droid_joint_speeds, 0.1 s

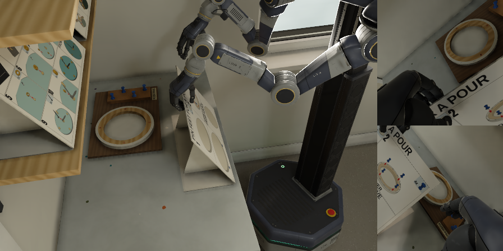R joints 94 25 -48 124 44 -104 -19, 345 -387 264, 0 0 -100, 100 0 0, 96, tips 15 -12 123, 21 106 124, 4 106 125, -13 107 122, -28 104 102. L joints -37 56 -5 58 -4 -91 17, 532 -148 248, -19 8 -98, -91 37 21, 22, tips 15 -27 125, 21 -64 126, 4 -64 125, -12 -64 122, -28 -71 110. Torso joints 695. Base. Camera 994 745 1088, -33 -64 -69, -86 51 -5

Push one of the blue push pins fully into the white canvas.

[0.00, 0.00, 0.00, 0.00, 0.00, 0.00, 0.00, 0.00, 0.000, 0.000, 0.000, 0.000, 0.000, 0.000, 0.000, 0.000, 0.000, 0.000, 0.000, 0.000, 0.000, 0.000, 0.000, 0.00, 0.00, 0.00, 0.00, 0.00, 0.00, 0.00, 0.87, 0.000, -0.014, 0.000, 0.000, 0.027, 0.000, 0.000, 0.017, 0.000, 0.000, 0.017, 0.000, -0.001, 0.045, 0.000, 0.000, 0.000, 0.000, 0.00]
